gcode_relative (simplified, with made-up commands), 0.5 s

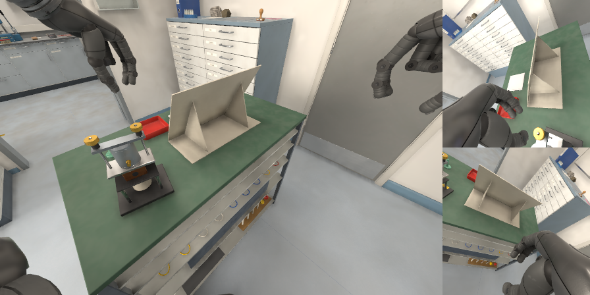R 420 -160 354, 0 0 -100, 77 64 0, 41, tips 15 18 124, 24 75 125, 6 75 126, -10 40 66, -21 39 60. L 386 337 344, 0 0 -100, -100 -9 0, 28, tips 15 -25 124, 23 -68 125, 6 -68 126, -10 -40 66, -22 -39 60. Base. Head 18 37. Camera 115 27 463, 71 24 -66, 30 -95 -2

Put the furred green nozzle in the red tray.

T1 G91 G1 X-0.1 Y0.4 Z0.1 A0.0 B0.0 C0.0 S41.2
T2 G91 G1 X0.0 Y0.0 Z0.0 A0.0 B0.0 C0.0 S28.0
M100 (base) -21.7 25.9 -12.7
